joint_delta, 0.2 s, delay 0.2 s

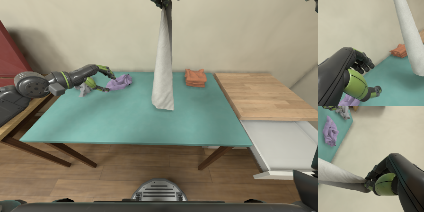R joints 126 22 -78 88 78 -72 -17, 533 -10 1344, 77 -25 -58, 31 95 -1, 0, tips 17 43 125, 20 54 126, 4 46 125, -12 47 122, -27 49 109. L joints 44 76 -34 119 92 -32 7, 492 223 1087, 36 -48 -80, -73 39 -57, 43, tips 15 -17 125, 21 -76 126, 4 -76 125, -12 -77 122, -28 -78 109. Torso joints 403. Base. Head 0 48. Camera 101 2 1370, 67 0 -74, 0 -100 0

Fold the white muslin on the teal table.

R481526523521520531446500t501519492i499487495m500496498r500500500l500501500 L500500500500499500501499t500500500i500500500m500500500r500500500l500500500 B500500500 E501500
